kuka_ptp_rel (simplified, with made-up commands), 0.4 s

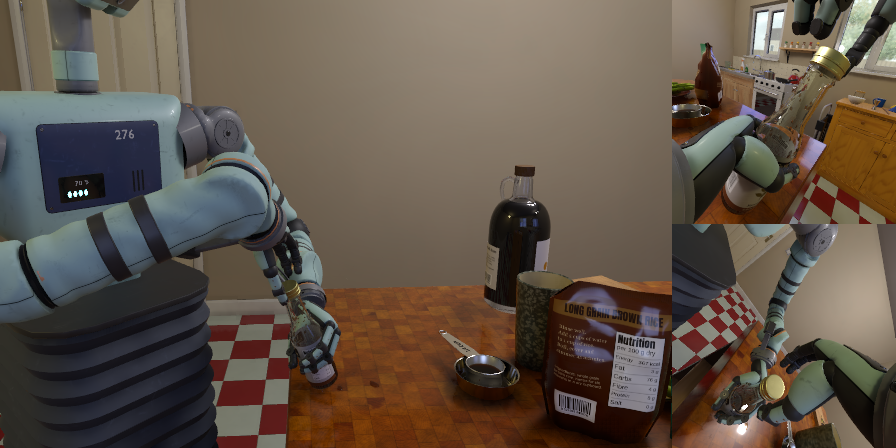R joints 65 22 -47 89 -105 85 92, 399 90 182, 5 32 -95, -58 78 23, 56, tips 12 5 104, 18 74 106, 3 74 106. L joints 4 38 -31 120 24 -33 92, 415 100 58, 24 -82 -52, -97 -21 -11, 4, tips 12 -26 101, 19 -46 101, 2 -40 102. Torso joints 323. Camera 879 -349 429, -64 73 -25, 75 66 0

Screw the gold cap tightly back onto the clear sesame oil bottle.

R: PTP_REL {A1 0.93, A2 0.95, A3 0.77, A4 0.98, A5 0.64, A6 0.88, A7 0.78}
R: GRIP(56.1)
L: GRIP(0.0)
L: SET_index({index_x 0.0, index_y 0.9, index_z -0.6})
